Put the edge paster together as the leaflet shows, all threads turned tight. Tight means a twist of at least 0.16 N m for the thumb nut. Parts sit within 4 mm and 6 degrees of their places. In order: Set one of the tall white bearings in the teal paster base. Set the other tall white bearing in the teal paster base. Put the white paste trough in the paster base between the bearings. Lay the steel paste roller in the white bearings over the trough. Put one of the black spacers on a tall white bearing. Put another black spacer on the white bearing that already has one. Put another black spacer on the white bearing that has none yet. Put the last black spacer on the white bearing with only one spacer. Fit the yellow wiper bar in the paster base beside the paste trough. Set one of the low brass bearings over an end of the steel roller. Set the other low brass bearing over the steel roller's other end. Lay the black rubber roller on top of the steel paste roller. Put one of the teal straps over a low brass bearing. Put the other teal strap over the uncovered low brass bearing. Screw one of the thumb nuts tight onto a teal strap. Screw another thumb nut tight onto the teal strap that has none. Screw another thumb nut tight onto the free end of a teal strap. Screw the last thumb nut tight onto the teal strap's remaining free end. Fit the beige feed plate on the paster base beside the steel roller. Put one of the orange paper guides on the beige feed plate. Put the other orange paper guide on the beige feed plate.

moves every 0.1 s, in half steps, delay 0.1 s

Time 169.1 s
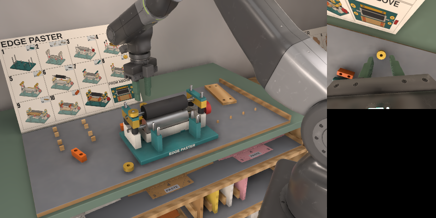C529 R477613477500600500567500574039e514500412

hold
R502508498
R501518496
R501530496
R502534498
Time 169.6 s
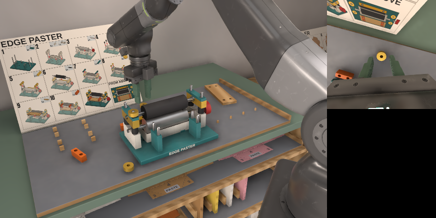C529 R477616477500600500567500574039e513501412

R502528498
R502514498
R500506498
hold
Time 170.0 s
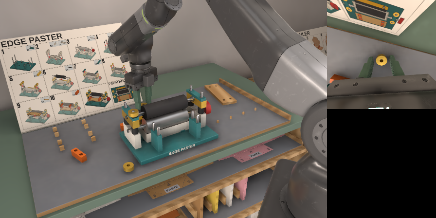C529 R478621477500600500567500574039e512504414

hold
R502496498502500502461
hold
R502498498500500500500
